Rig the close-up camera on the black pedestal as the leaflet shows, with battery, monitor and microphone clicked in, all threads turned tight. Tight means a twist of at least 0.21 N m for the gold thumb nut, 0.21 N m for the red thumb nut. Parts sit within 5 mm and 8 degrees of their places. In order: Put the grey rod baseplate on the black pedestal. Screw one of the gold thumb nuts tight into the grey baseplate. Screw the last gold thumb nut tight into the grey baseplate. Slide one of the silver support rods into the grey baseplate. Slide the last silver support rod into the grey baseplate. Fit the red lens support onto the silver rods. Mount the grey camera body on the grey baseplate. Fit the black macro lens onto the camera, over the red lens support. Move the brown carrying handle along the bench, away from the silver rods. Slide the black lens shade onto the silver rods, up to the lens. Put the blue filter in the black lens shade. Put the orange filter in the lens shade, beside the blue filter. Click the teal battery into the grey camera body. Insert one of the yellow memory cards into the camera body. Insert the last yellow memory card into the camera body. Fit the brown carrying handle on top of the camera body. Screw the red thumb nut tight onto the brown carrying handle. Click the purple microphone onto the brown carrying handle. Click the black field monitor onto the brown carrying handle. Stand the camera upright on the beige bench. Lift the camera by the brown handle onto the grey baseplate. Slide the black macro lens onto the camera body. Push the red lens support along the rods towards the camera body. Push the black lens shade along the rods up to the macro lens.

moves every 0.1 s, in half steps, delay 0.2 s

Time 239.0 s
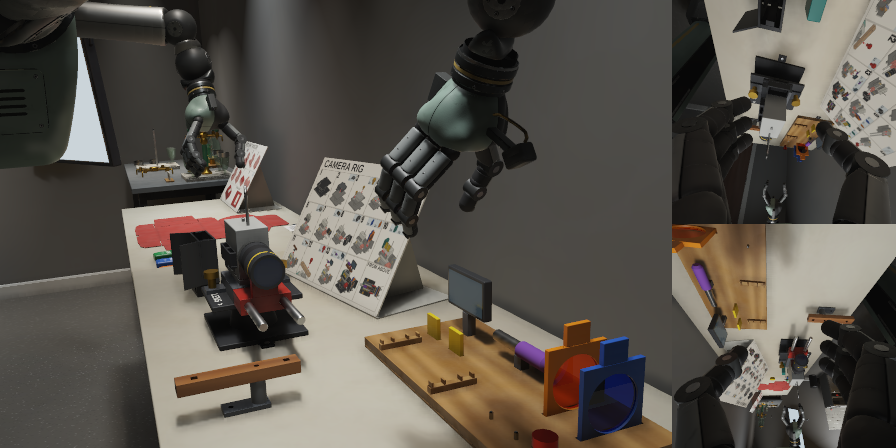C512 R529534420476589540415501448077t500452645i523546647m500547647r477546647e496461336 L443534570525588459586500551070t500545645i523457646m500457647r477457647e353456581

R422552535494454473500t500502500
R407564543494444471500t500503500r500498500
R400570545494440471500t500513498i500494499m500494499r500493499
R393572547491436471500t500503500i500499500m500499500r500499500
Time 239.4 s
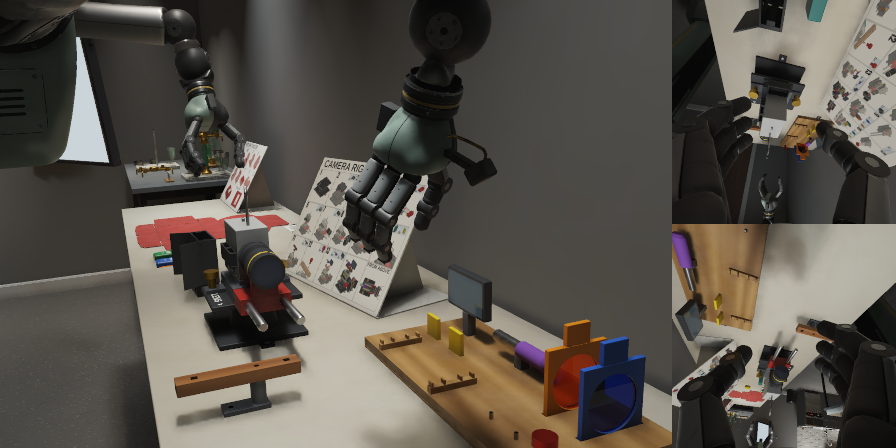C512 R515544426481593531434512426069t500456645i523542647m500542647r477542647e499461339 L443534570525588459586500551070t500545645i523457646m500457647r477457647e353456581

R393572547488434474500t500499500r500501500
R391572548487432475500t500495501m500502500
R394572548487434478500
R401568544486438483500e552550681
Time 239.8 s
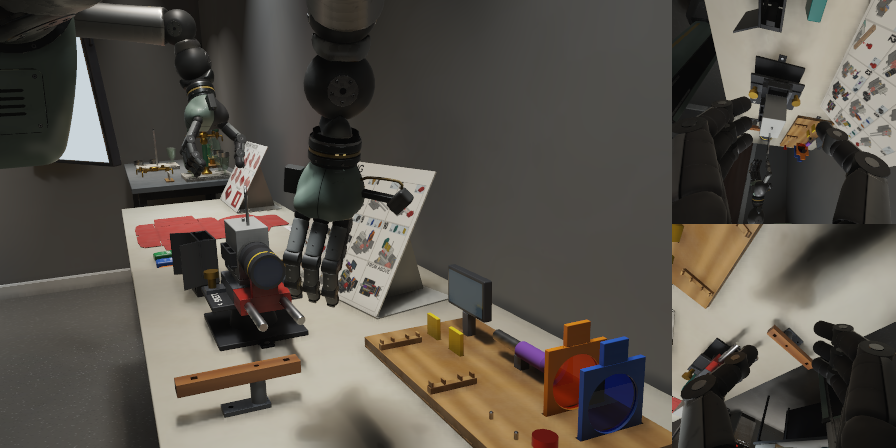C512 R492560436490598516481514403063t500460645i523540647m500541647r477540647e513460363 L443534570525588459586500551070t500545645i523457646m500457647r477457647e353456581

R416560535488448487500e528564665
R432552526491460492500e508550637 Le506496500
R454542516494472495500e499536595
R475530507497484497500
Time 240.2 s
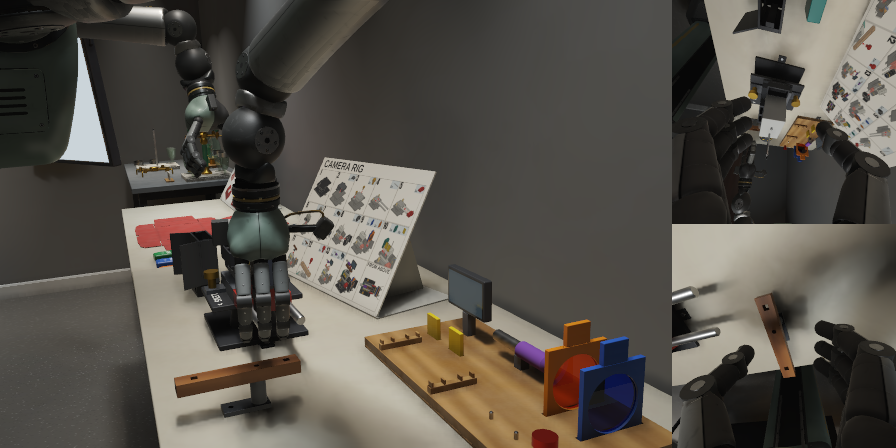C512 R472575445497600503525504403066t500458645i523541647m500541647r477541647e520470399 L443535570525587459586500551070t500545645i523457646m500457647r477457647e353455581

R490520502498494499500
R498514496
R500508497
R500506497
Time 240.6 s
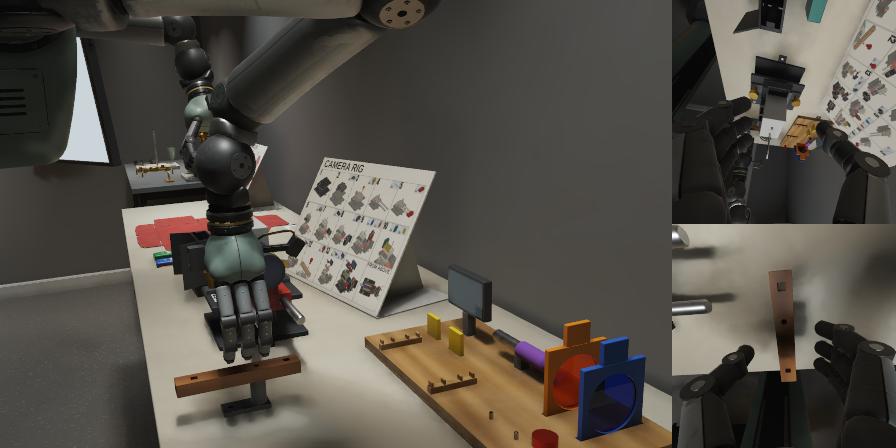C512 R468581447499600500535501406066t500458645i523541647m500541647r477541647e519475407 L443534570525588459586500551070t500545645i523457646m500457647r477457647e353455581

hold
hold
hold
R500502497t500503500i500497500m500496500r500497500
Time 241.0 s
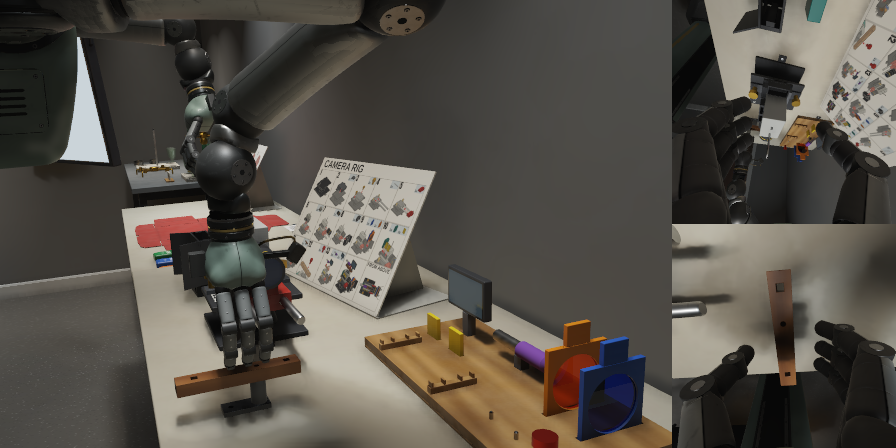C512 R468582447499600500534501406066t500458645i523541647m500541647r477541647e519476407 L443535570525587459586500551070t500545645i523457646m500457647r477457647e353455581

R500506497t500507500i500493500m500493500r500493500
R498514496t500510500i500490500m500490500r500490500
R498520496t500512500i500488500m500489500r500488500
R498528496t500512500i500488500m500488500r500488500
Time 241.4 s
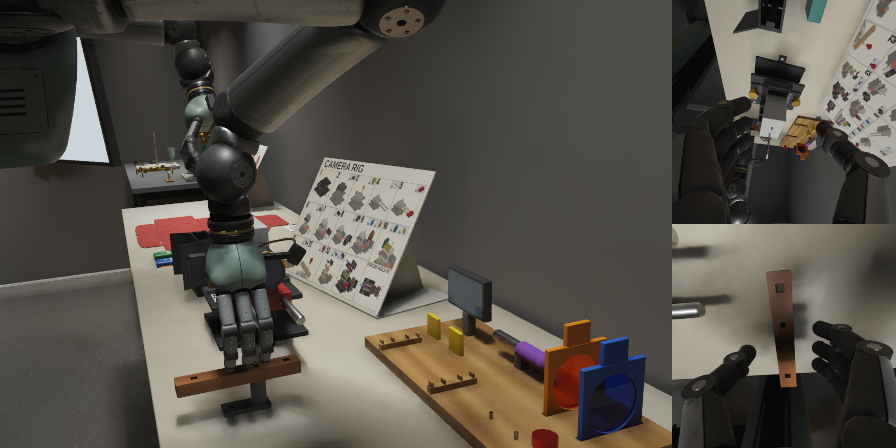C512 R468584447499600501534501406056t500462645i523535647m500536647r477536647e519477407 L443535570525587459586500551070t500545645i523457646m500457647r477457647e353455581

R497530497t500512500i500488500m500488500r500488500
R497524497t500513500i500488500m500488500r500488500
R500516497t500512500i500489500m500488500r500489500
R500508497t500512496i500493498m500494498r500494498
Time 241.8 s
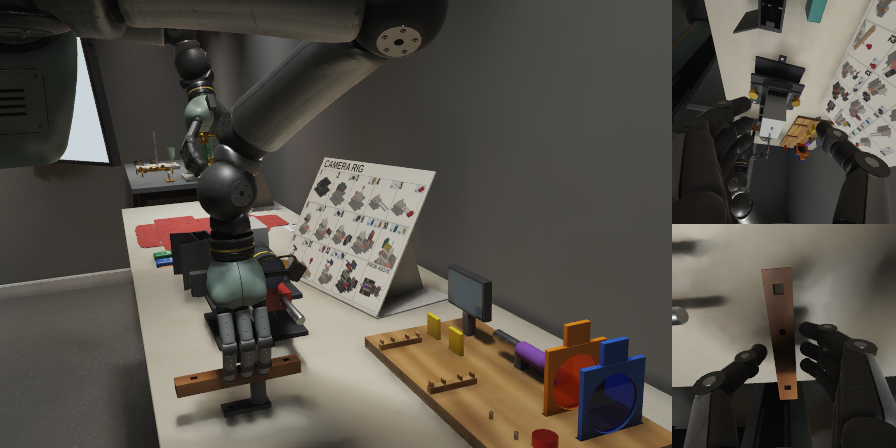C512 R467590447499600500534501406029t500476645i523522647m500522647r477522647e519482407 L443535570525587459586500551070t500545645i523457646m500457647r477457647e353455581

Rt500525488i500487495m500488495r500488495
Rt500538476i500480490m500481491r500480491
R500500497t500539474i500478490m500479491r500478490
Rt500539474i500476489m500477490r500476489
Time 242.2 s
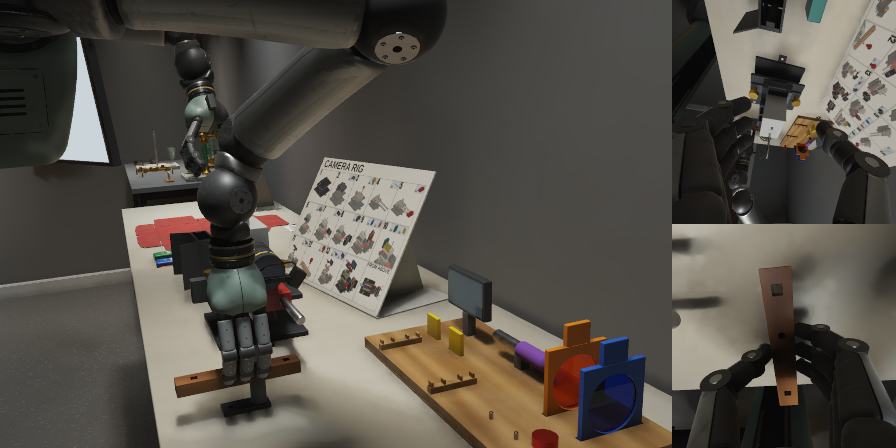C512 R467591447499600501534501406020t500481644i523518646m500518646r477519646e519483407 L443535570525587459586500551070t500545645i523457646m500457647r477457647e353455581

Ri500475489m500476490
Rt500538475r500475489
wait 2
R500496497
R500490497
R498482499
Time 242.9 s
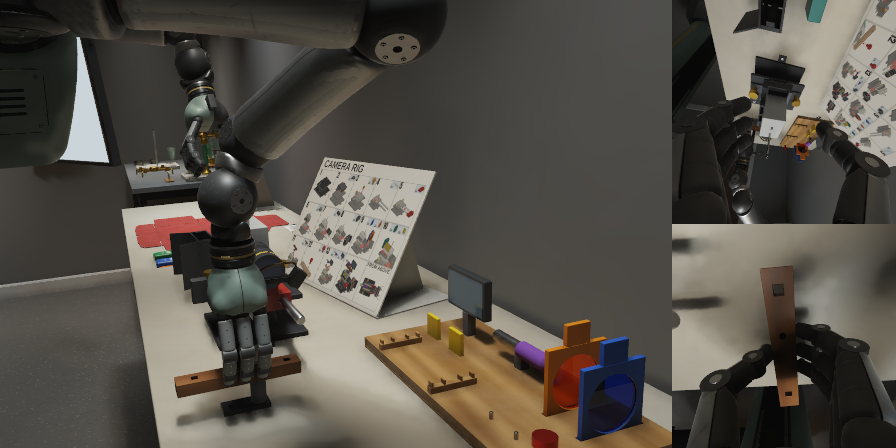C512 R468591447499600500534501406019t500482644i523518646m500518646r477519646e519483406 L443535570525587459586500551070t500545645i523457646m500457647r477457647e353455581

R498476496
R504470493
R510470485498500499500
R518480473497500497500
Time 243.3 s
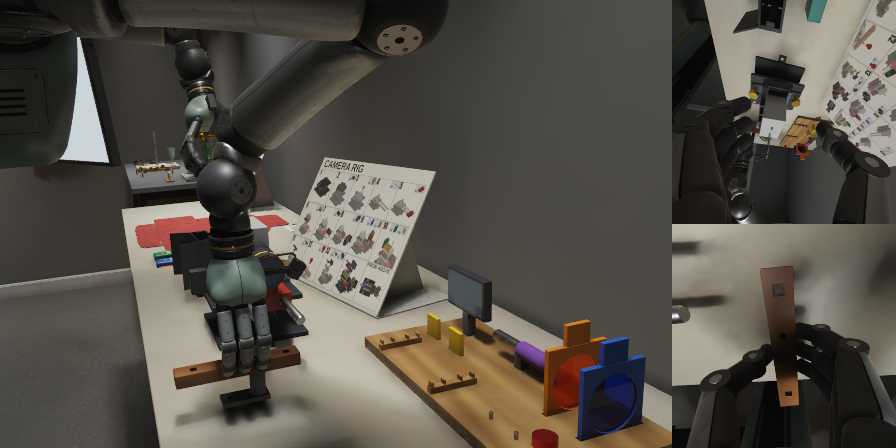C512 R468586446499600501534501406019t500482644i523518646m500518646r477519646e519479406 L443535570525587459586500551070t500545645i523457646m500457647r477457647e353455581

R525490466496500499500
R529500461496500499500e504486459
R529506461496500499500e502490462
R521510470
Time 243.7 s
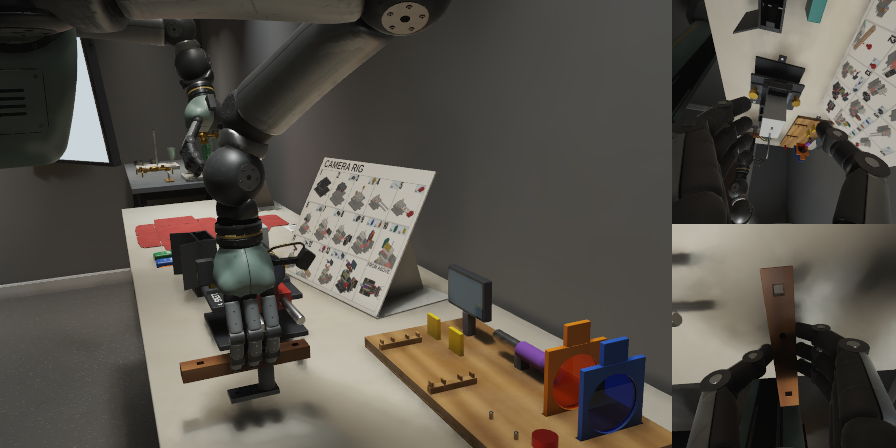C512 R473584440500600498534498406019t500482644i523518646m500518646r477519646e520476398 L443534570525587459586500551070t500545645i523457646m500457647r477457647e353455581

R513512479498500499500
R505512488
R501512496e498520490
R498508499e498524487
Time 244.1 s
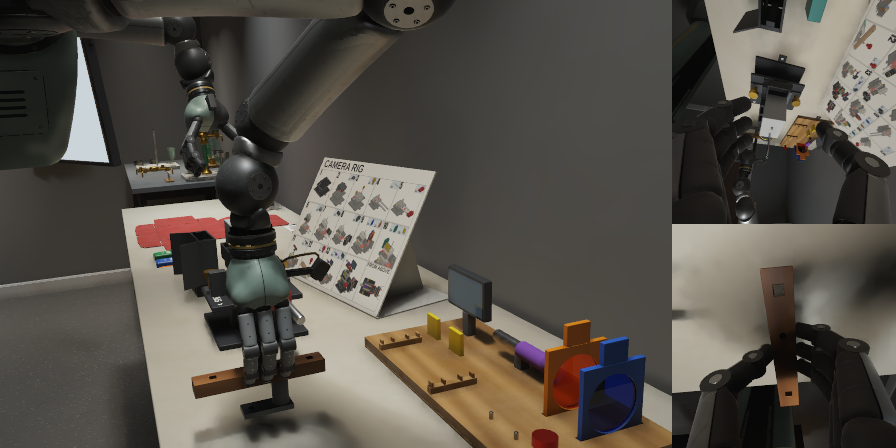C512 R476587435501600496534496406019t500482644i523518646m500518646r477519646e520476394 L443534570525587459586500551070t500545645i523457646m500457647r477457647e353456581

Re499516489
R500500497
Rt500538476
hold
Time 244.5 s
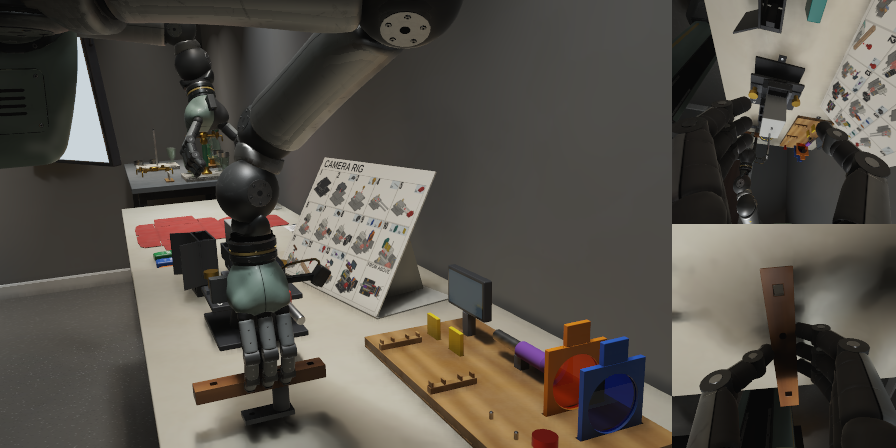C512 R476588435501600496535496406019t500482644i523518646m500518646r477519646e520480391 L443535570525587459586500551070t500545645i523457646m500457647r477457647e353455581

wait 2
R498500499
R498502499
R498506499
R497508497
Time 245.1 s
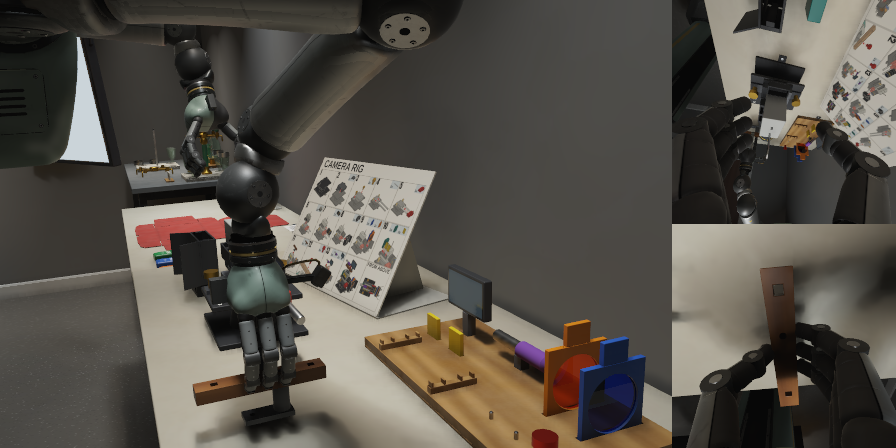C512 R476588435501600496534496406019t500482644i523518646m500518646r477519646e520480392 L443535570525587459586500551070t500545645i523457646m500457647r477457647e353455581

R497508497
R500508497
R500506497
R498504499
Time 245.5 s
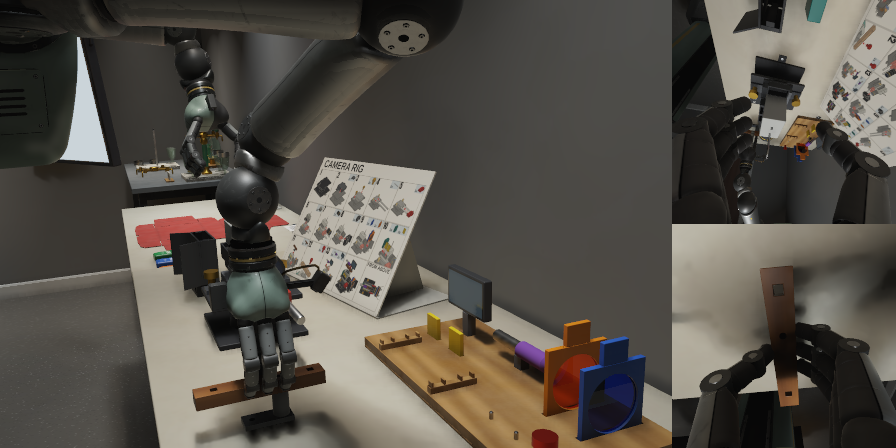C512 R476590435501600496535496406019t500482644i523518646m500518646r477519646e519482392 L443535570525587459586500551070t500545645i523457646m500457647r477457647e353455581

R498502499
R498502499
R500502497
R498502496
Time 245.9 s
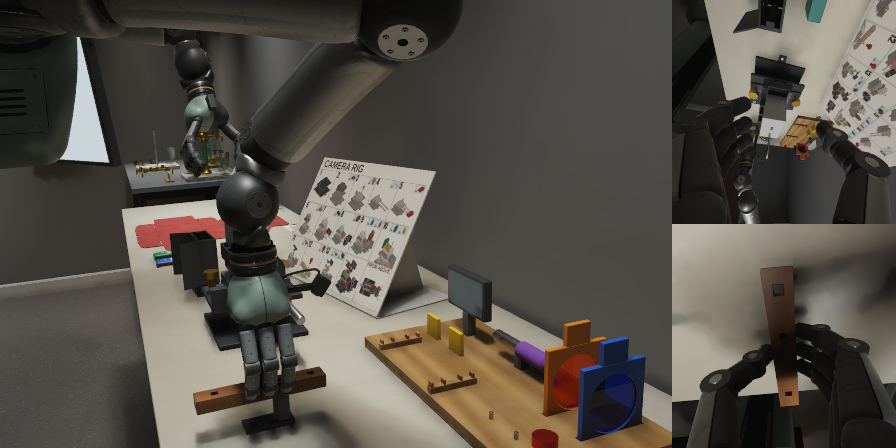C512 R476591436501600496534496406019t500482644i523518646m500518646r477519646e519482392 L443535570525587459586500551070t500545645i523457646m500457647r477457647e353455581

R500498497
hold
hold
hold
hold
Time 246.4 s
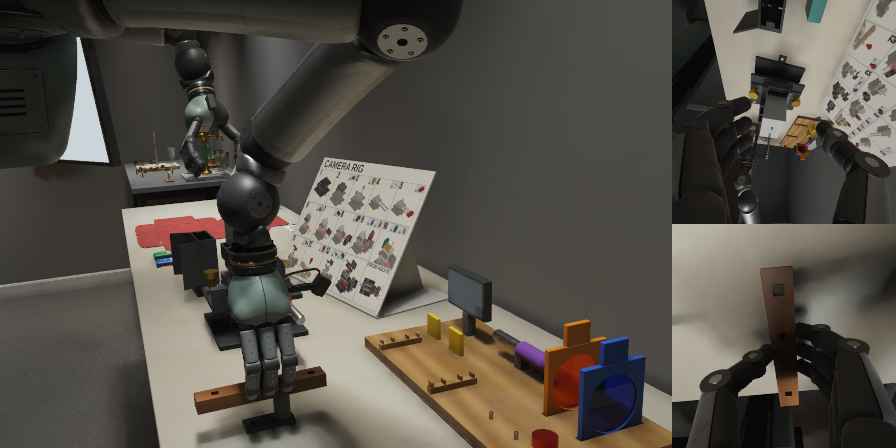C512 R476591436501600496534496406019t500482644i523518646m500518646r477519646e519482392 L443535570525587459586500551070t500545645i523457646m500457647r477457647e353455581

hold
R497498497t500533482i500478491m500479491r500478491 L494506500504500501500t500501500i500498500m500498500r500499500
R498500496t500515494i500490497m500491497r500490497 L488516508510502504500t500504500i500495500m500495500r500496500
Rt500499500i500500501m500500501r500500501 L477534514519504509500e510510504
Ri500501500m500501500r500501500 L467550522526506512500e514518505
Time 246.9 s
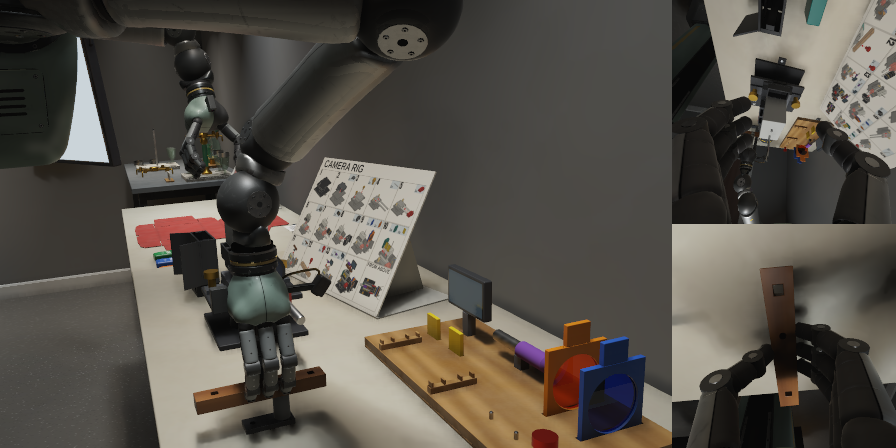C512 R476591436501600496535496406020t500481644i523518646m500518646r477519646e519483392 L442537571524589462586499551072t500546645i523456647m500456647r477456647e353456581

Rm500501500 L460568531534510516500r500498500e515524508
R498500499t500501499i500501499m500501499r500501499 L456576536540510519500e523524507
R498496499t500499500i500502500m500502500r500502500 L458572533537508519500t500501500e526516507
R500492497t500494500i500507500m500506500r500506500 L466562526529508515500
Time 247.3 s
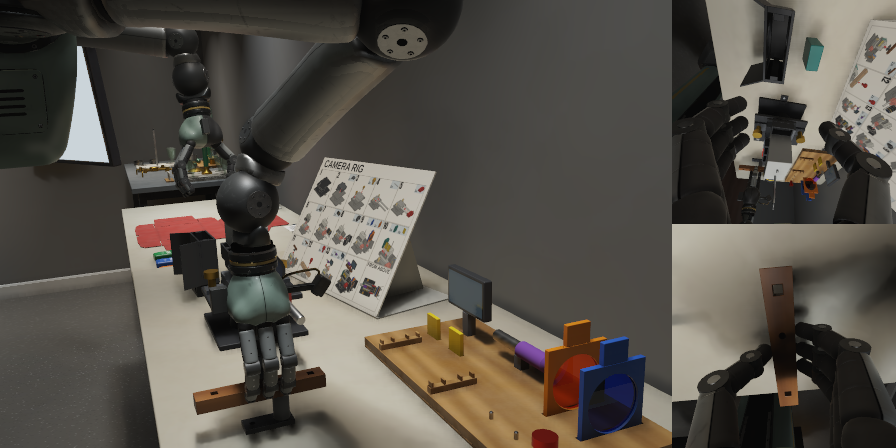C512 R476591436501600496534496406024t500479644i523520647m500521646r477521647e519483392 L433551579511598483589498545078t500548645i523453646m500453647r477453647e355461582

R500484497t500488500i500510500m500510500r500510500 L477548517519506511500
R500476497t500486501i500512500m500512500r500512500 L485536508512502508500
R510464495502508501500t500486501i500512500m500512500r500512500 L493522502e507512504
R524452491506518502500t500487501i500511500m500511500r500511500 L497512497e500514503
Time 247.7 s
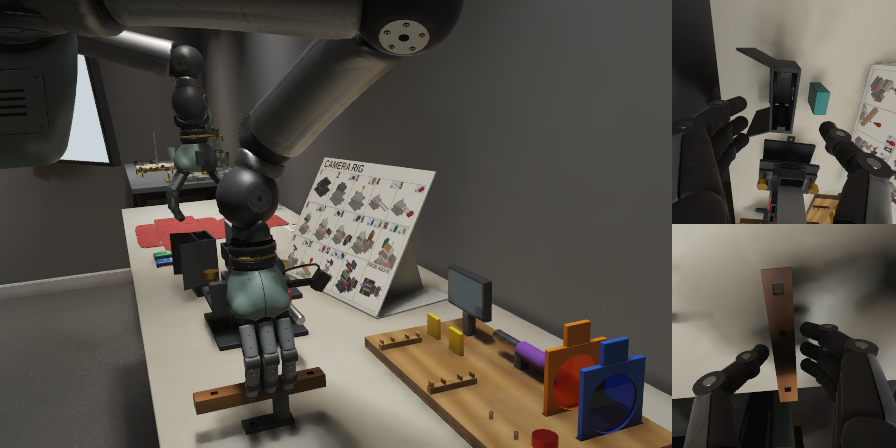C512 R476588436501600496534496406041t500470644i523529647m500529646r477529647e520480392 L428563584501600499591500541078t500549645i523453646m500453647r477453647e360462583

R540438485510532506500t500488500i500511500m500512500r500512500 L498506496501500498500
R561426476515548510500t500487500i500512500m500512500r500512500 L501502496
R583414469518562516500
R598408464520570520500t500494500
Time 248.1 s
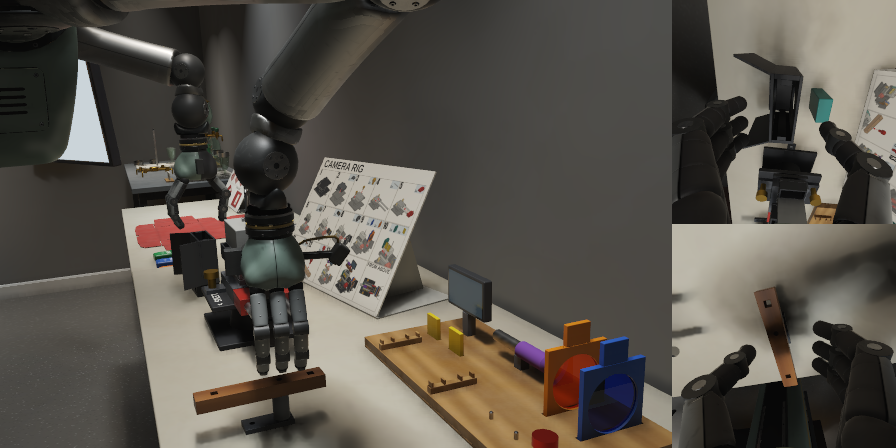C512 R487572432495600506505506400072t500455645i523544647m500544647r477544647e517471371 L427566584501600500591499541078t500549645i523453646m500453647r477453647e360464583

R604404463519576524500
R605402464516578530500
R604404466514574533500
R600408468512570535500
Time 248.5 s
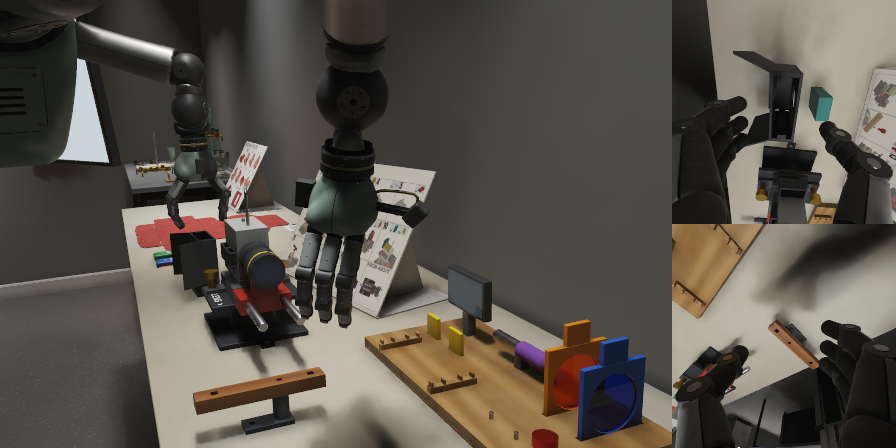C512 R507554426486596523455514412079t500451645i523547647m500547647r477547647e501466341 L427565584501600500591499541078t500549645i523453646m500453647r477453647e360464583

R583420472509560532500
R568434477505548528500
R546456484504532520500
R525474490502518513500
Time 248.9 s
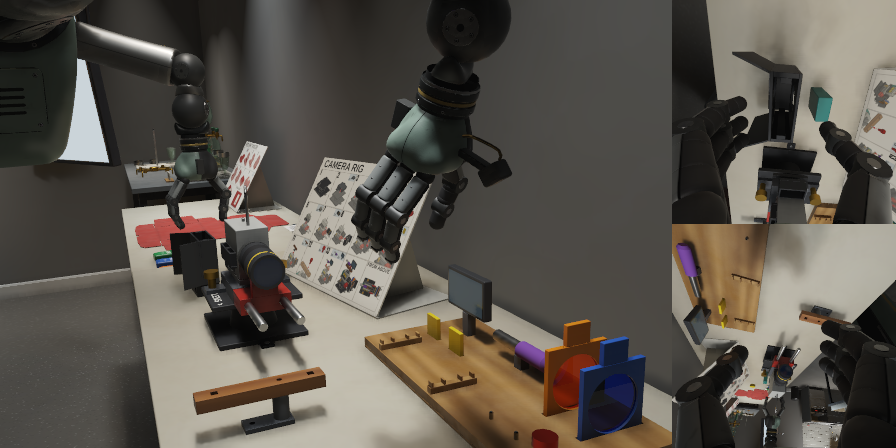C512 R526536421477590538418504443079t500451645i523548647m500547647r477547647e496465336 L428565584501600500591499541078t500549645i523453646m500453647r477453647e360464583

R510488495500508506500
hold
hold
hold
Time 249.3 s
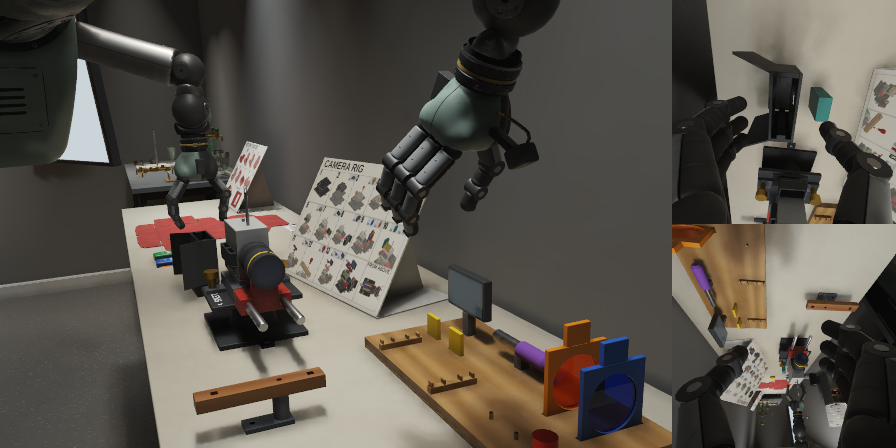C512 R530533419475588541413499450079t500451645i523548647m500547647r477547647e497464336 L428565584501600500591499541078t500549645i523453646m500453647r477453647e360464583

hold
hold
R496500499
hold
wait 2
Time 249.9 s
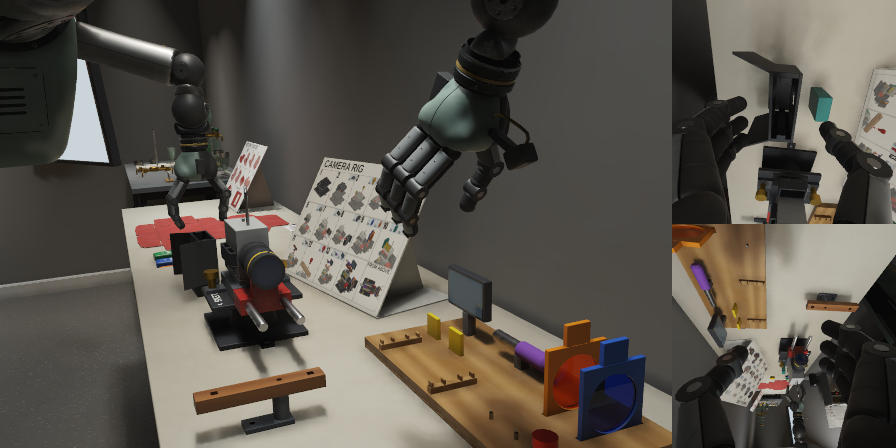C512 R530533419475588541414499450079t500451645i523548647m500547647r477547647e497464336 L428565584501600500591499541078t500549645i523453646m500453647r477453647e360464583

L497504497t500497500i500504500m500503500r500503500
L497510497t500493500i500507500m500506500r500506500
L496518499t500490500i500510500m500510500r500510500
L497524500t500490500i500511500m500511500r500511500e503516503
Re502492504 L498530499t500491500i500512500m500512500r500512500
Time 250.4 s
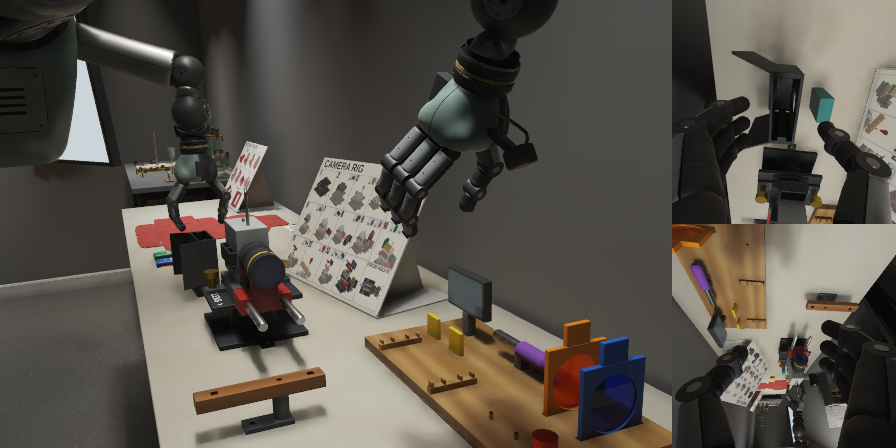C512 R530533419475588541414499450079t500451645i523548647m500547647r477547647e497464336 L427568584501600500591499541068t500544645i523459646m500458647r477458647e360465583

L497530497t500490500i500512500m500512500r500512500
L498522499t500489500i500512500m500512500r500512500
L498516499t500488500i500512500m500512500r500512500
R498498499 Lt500488500i500505500m500506500r500506500e499510502
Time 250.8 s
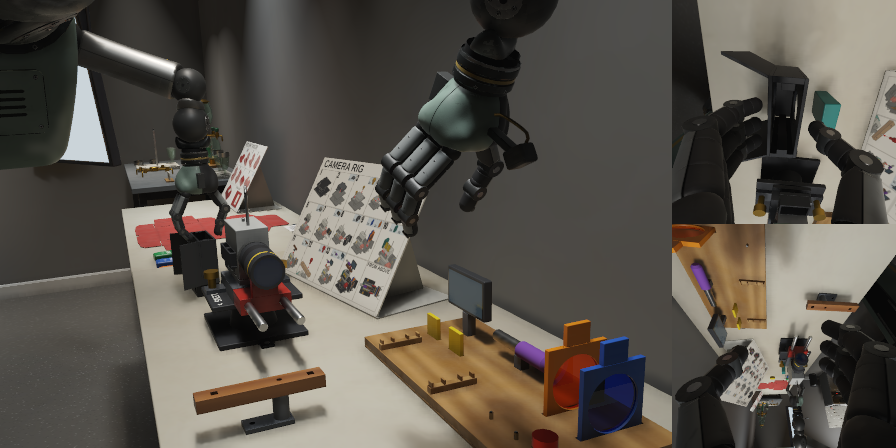C512 R530533420475588541414499450079t500451645i523548647m500547647r477547647e496464336 L427574584501600500591499542044t500533645i523472647m500472647r477472647e362468584

L498500499498500499500t500498500m500506500r500506500
L498500499t500483494i500508497m500509497r500509497
L498500499500502500500t500468485i500518494m500518493r500518493
Lt500456475i500525491m500524490r500524490
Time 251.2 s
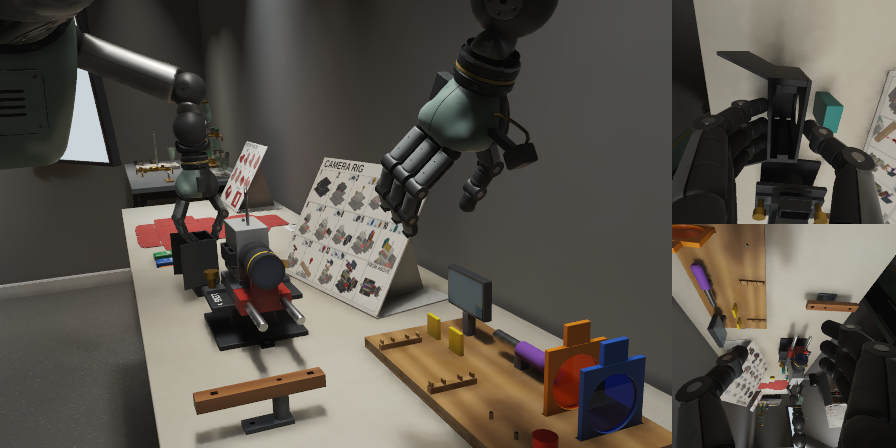C512 R530533419475588541414499450079t500451645i523548647m500547647r477547647e496464336 L427575584501600499591499541034t500529646i523476647m500477647r477477647e361469584

L498500499500500500500t500458476i500524491m500524490r500524490
Lt500458476i500525491m500526490r500525490
hold
Li500526490
hold
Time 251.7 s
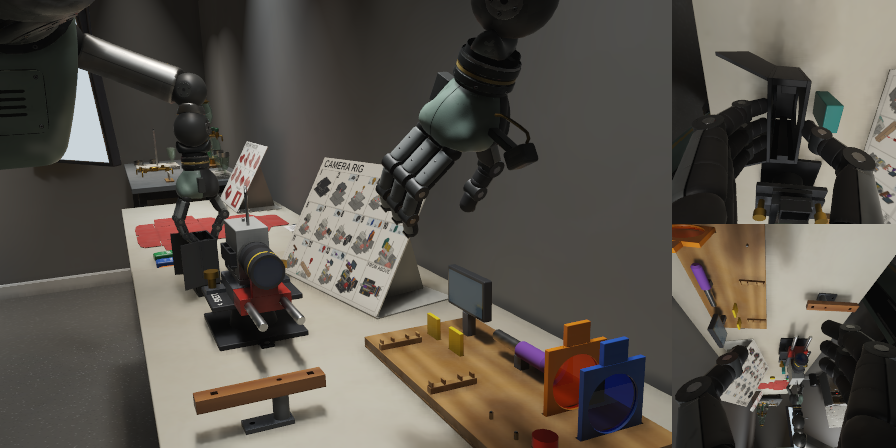C512 R530533419475588541414499450079t500451645i523548647m500547647r477547647e496464336 L427575584501600499591499541031t500526644i523477646m500477647r477477647e362469584

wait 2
L497496500
L497490500
L498482499
L498472499
L507460495501498498500
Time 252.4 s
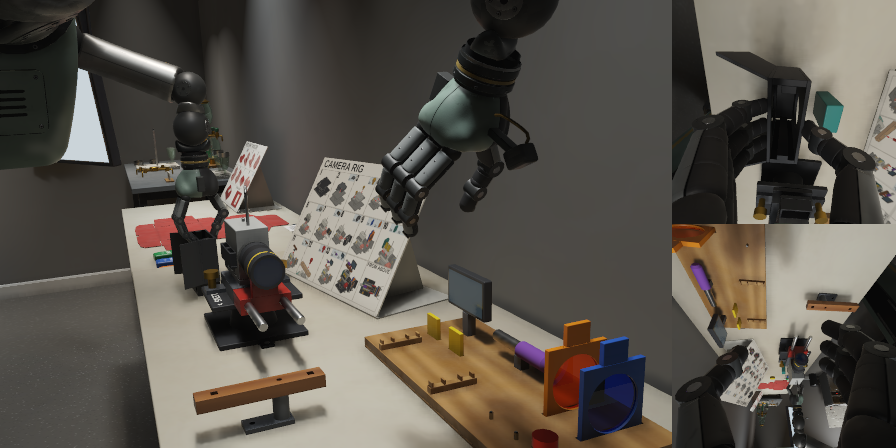C512 R530533420475588541414499450079t500451645i523548647m500547647r477547647e496464336 L427574584501600499591499541031t500526644i523477646m500477647r477477647e361469584

L516448490498498499500
L532438485498496499500
L547430480497494497500
L562422472494494498500
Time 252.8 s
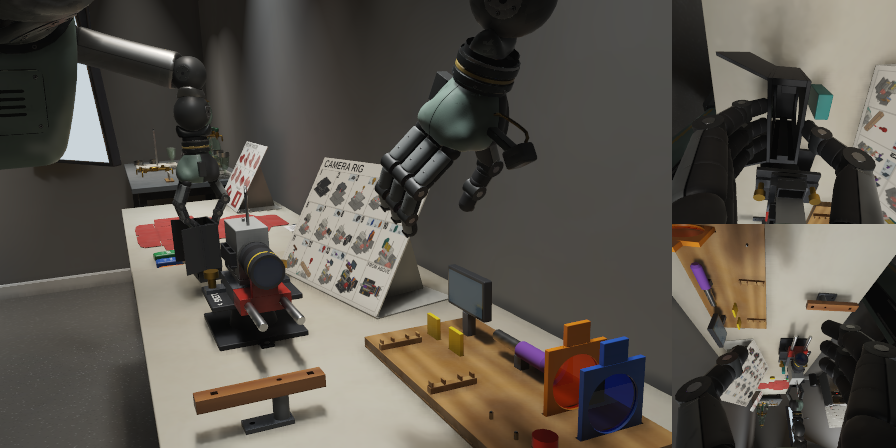C512 R530533420475588541414499450079t500451645i523548647m500547647r477547647e496464336 L431563582502600499590498543031t500526644i523477646m500477647r477477647e361466584

L573414465494492498500e567456500
L578410462494492498500e568436495
L577412464494492498500e569432488
L577412464494492498500e570430481
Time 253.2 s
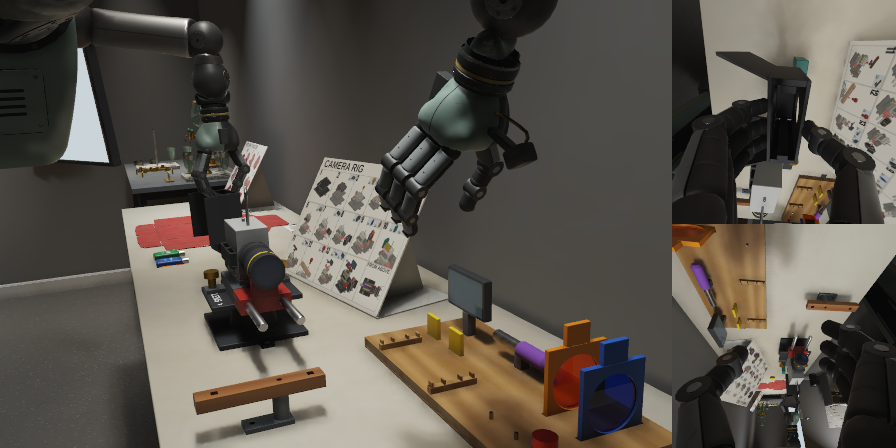C512 R530533420475588541414499450079t500451645i523548647m500547647r477547647e496463336 L447546575505600494588498548031t500526644i523477646m500477647r477477647e373456583

L577412461493490496500e568432477
L575418459494488498500e565434471
L575424454494484498500e570444468
L571440440494476500500e571458467
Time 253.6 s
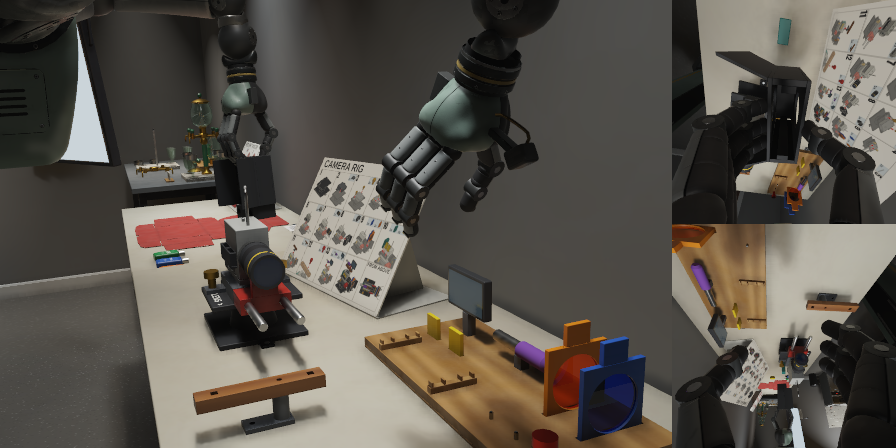C512 R530533419475588541414499450079t500451645i523548647m500547647r477547647e496463336 L467525565507599490583499555031t500526644i523477646m500477647r477477647e387441579

L566458425497468503500e573460462
L558480410500458506500e577472461
L554494396502450507500e584486459
L549506389501446508500e587490452
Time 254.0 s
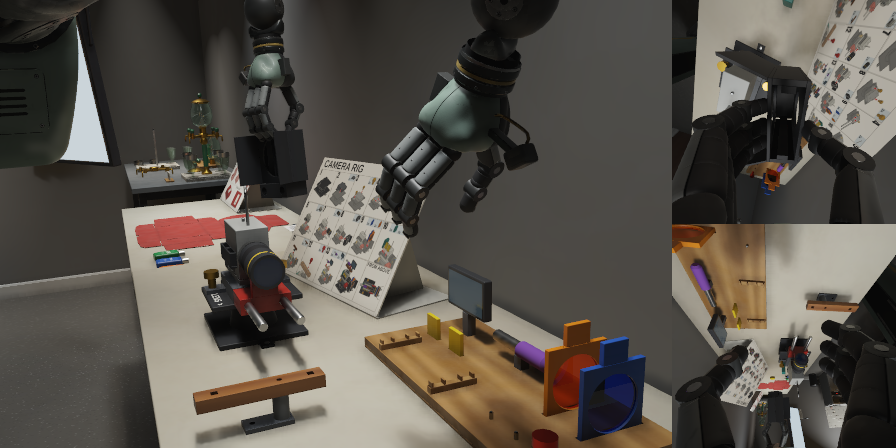C512 R530533419475588541414499450079t500451645i523548647m500547647r477547647e496463336 L480518551507599490569503572031t500526644i523477646m500477647r477477647e402433571

L549508389502442507500e589484440
L549508389502440507500e589492434
L548510388502442507500e590502427
L548510388503442505500e586498416
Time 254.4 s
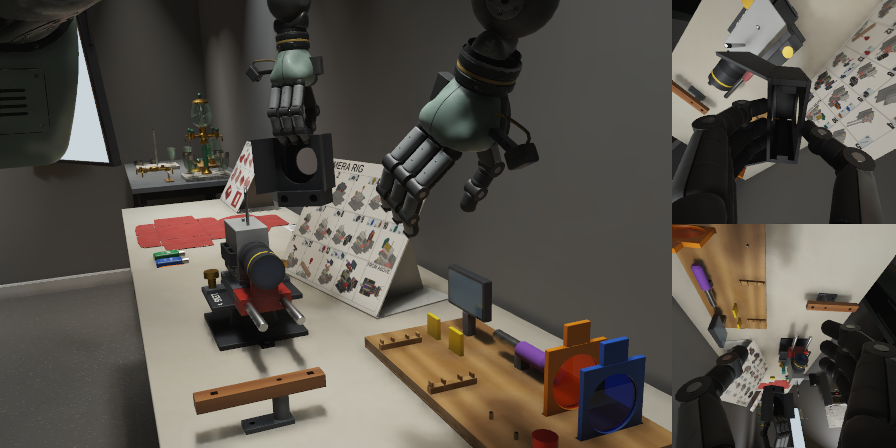C512 R530533419475588541414499450079t500451645i523548647m500547647r477547647e496463336 L492520526504600493532505595031t500526644i523477646m500477647r477477647e422430558

L546510386505442504500e583502408
L537516391505446504500e575514414
L521526396503454503500e561512418
L501540408503464500500e545516436
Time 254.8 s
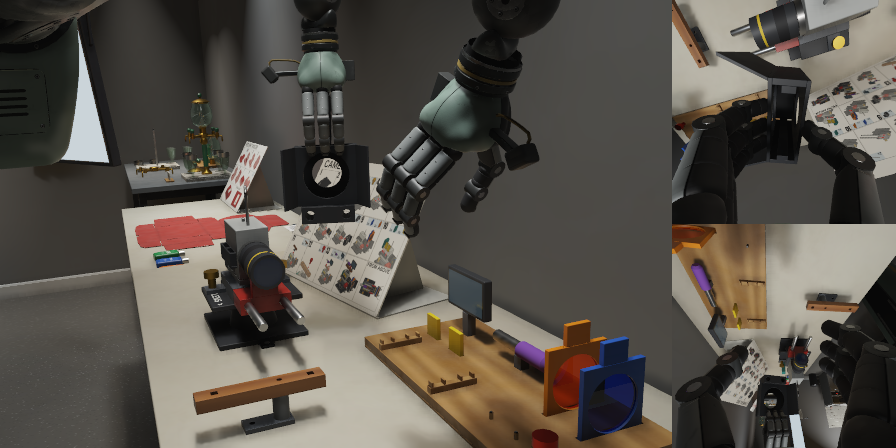C512 R530533419475588541414499450079t500451645i523548647m500547647r477547647e496463336 L502523501500600497490503599031t500526644i523477646m500477647r477477647e439431540

L480552419503474500500e537532458
L459566422501484498500e535544472
L448576426500490497500e531548479
L443582429500494497500e530550478
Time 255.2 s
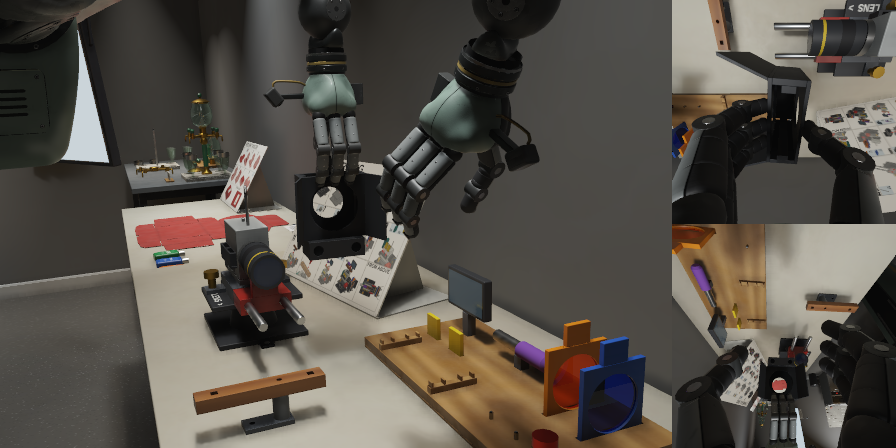C512 R530533419475588541414499450079t500451645i523548647m500547647r477547647e496463336 L498537479500600500469500595031t500526644i523477646m500477647r477477647e448437529

L443578434500496497500e528550471
L448568441500496497500
L456552456500496497500
L466536475
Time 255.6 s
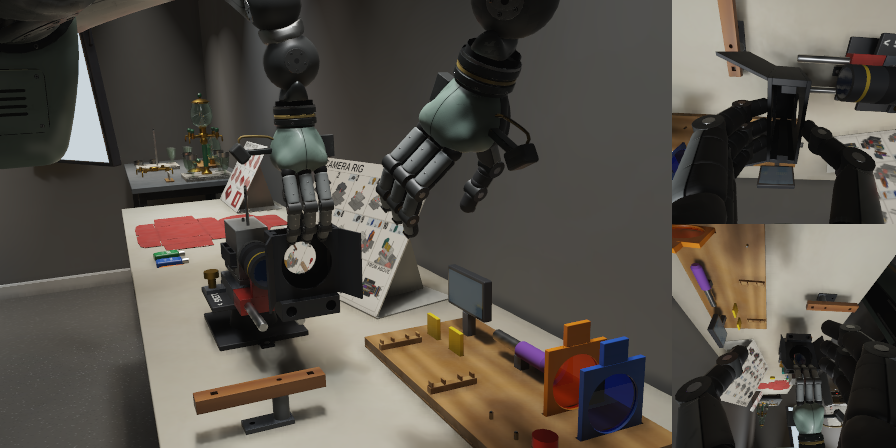C512 R530533419475588541414499450079t500451645i523548647m500547647r477547647e496464336 L488552467501600500466501594031t500526644i523477646m500477647r477477647e454447524

L477522493
L485508505
L491500511
L495496509
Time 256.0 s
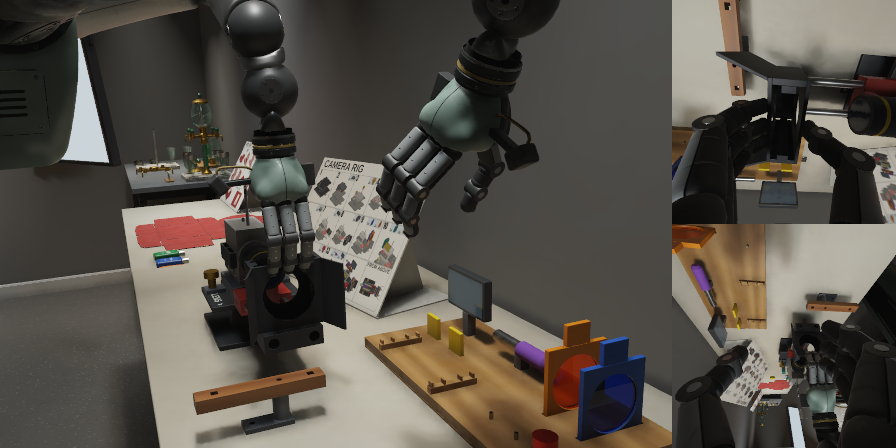C512 R530533419475588541414499450079t500451645i523548647m500547647r477547647e496463336 L483558463502600500465501594031t500526644i523477646m500477647r477477647e455452523

hold
hold
hold
hold
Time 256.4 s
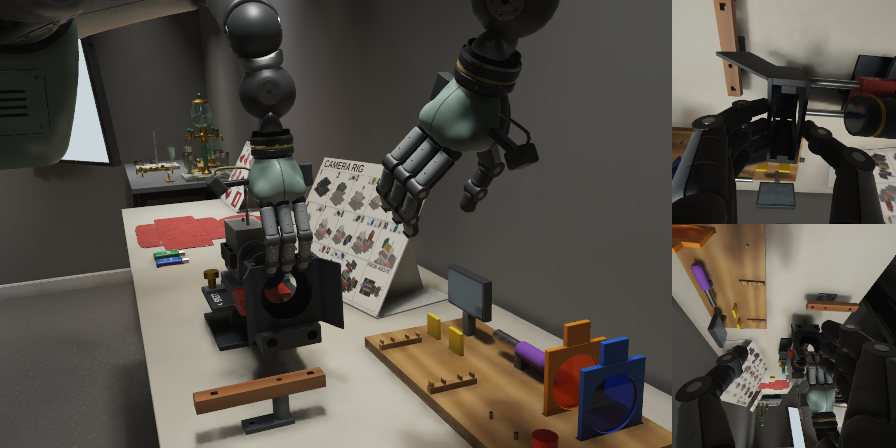C512 R530533419475588541414499450079t500451645i523548647m500547647r477547647e496464336 L483558465502600500465501594031t500526644i523477646m500477647r477477647e455451524

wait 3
L495496503
L493496505
hold
hold
